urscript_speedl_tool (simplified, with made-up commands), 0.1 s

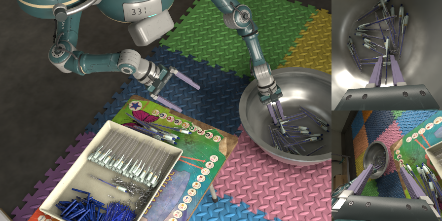R 7 1263 1144, 72 70 -1, -63 64 -43, 80. L 359 1650 1371, 33 91 -24, -92 25 -32, 20. Camera 1709, -3 76 65, 100 5 0

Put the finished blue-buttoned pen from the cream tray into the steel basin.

right: speedl(in_tool([0.000, 0.000, 0.000, 0.00, 0.00, 0.00]), a=5)
right: rq_move(1)
left: speedl(in_tool([0.033, -0.021, -0.086, 0.02, -0.02, -0.06]), a=5)
left: rq_move(63)
